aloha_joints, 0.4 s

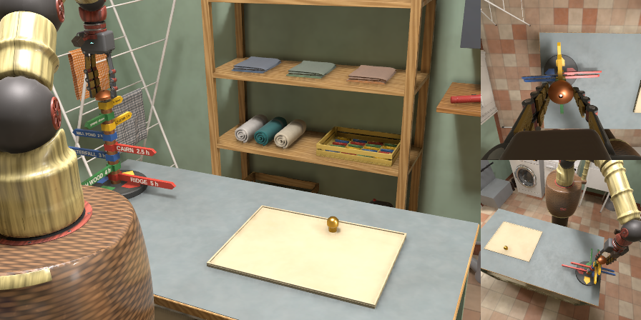R joints -14 50 14 47 0 69 29, 808 193 1148, 0 0 -100, -25 -97 0, 53. Torso joints 402. Base. Camera -776 -513 1619, 90 17 -39, 17 -99 -4
[-0.243, 0.868, 0.244, 0.822, -0.003, 1.198, 0.501, 0.40, 0.402, 0.000, 0.000, 0.000]

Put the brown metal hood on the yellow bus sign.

[-0.243, 0.874, 0.245, 0.819, -0.002, 1.194, 0.500, 0.38, 0.402, 0.000, 0.000, 0.000]
